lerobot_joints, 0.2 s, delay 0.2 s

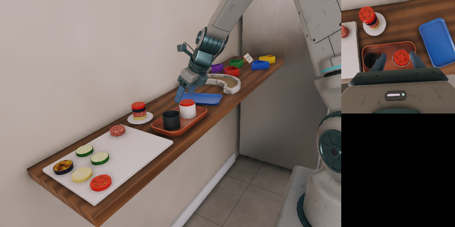R joints 46 28 14 109 26 20 128, 565 -280 89, 50 -4 -86, -9 -100 -1, 68. Torso joints 533. Camera 115 419 414, 54 -73 -43, -83 -56 -10
{"j1.pos": 45.8, "j2.pos": 27.5, "j3.pos": 14.1, "j4.pos": 108.7, "j5.pos": 25.6, "j6.pos": 19.7, "j7.pos": 128.0, "grip.pos": 62, "t1.pos": 532.9}

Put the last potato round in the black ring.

{"j1.pos": 39.3, "j2.pos": 23.8, "j3.pos": 16.2, "j4.pos": 114.0, "j5.pos": 26.2, "j6.pos": 17.9, "j7.pos": 127.9, "grip.pos": 62, "t1.pos": 532.9}
